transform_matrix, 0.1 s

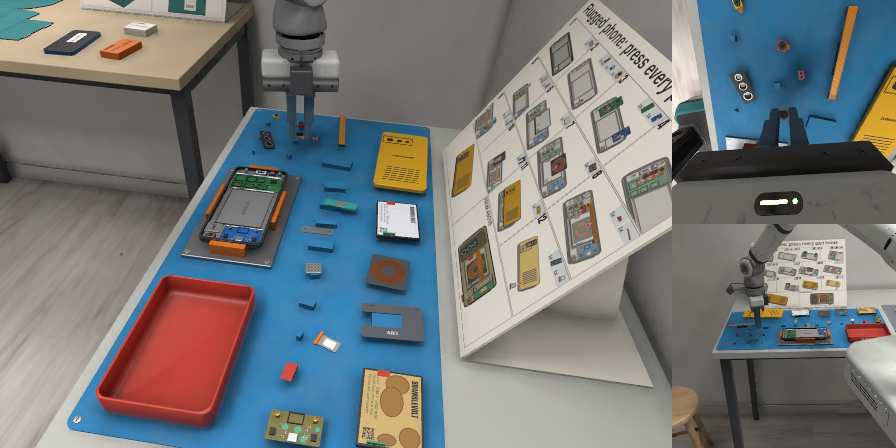R 583 359 44, 0 -1 -100, 100 -8 0, 12. Camera 502 -311 407, 17 75 -64, 98 -18 5
matrix: 0.082 0.997 0.000 0.583 0.997 -0.082 -0.008 0.359 -0.008 0.000 -1.000 0.044; gripper: 0.012

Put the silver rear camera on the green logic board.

matrix: 0.160 0.987 -0.001 0.548 0.987 -0.160 -0.008 0.325 -0.008 0.000 -1.000 0.057; gripper: 0.010
